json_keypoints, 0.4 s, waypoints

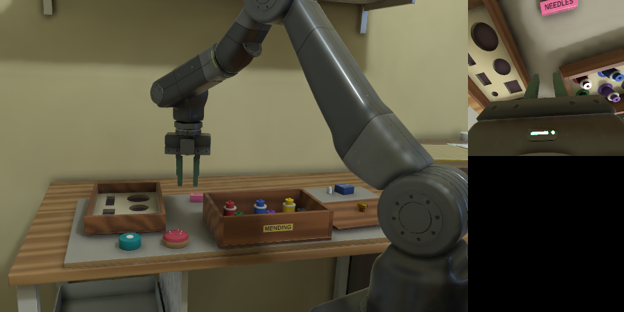R 657 106 109, -1 0 -100, -49 -87 1, 28. Base. Camera -307 580 421, 82 -52 -22, -53 -85 4
{"arm": {"points": [657.8, 106.4, 229.2, 668.7, 126.8, 109.1, 645.4, 85.3, 109.3]}, "base": [0.0, 0.0, 0.000]}

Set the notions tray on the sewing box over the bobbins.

{"arm": {"points": [713.2, 156.7, 209.9, 720.7, 179.5, 90.0, 704.8, 134.7, 89.9]}, "base": [0.1, 0.1, 0.000]}
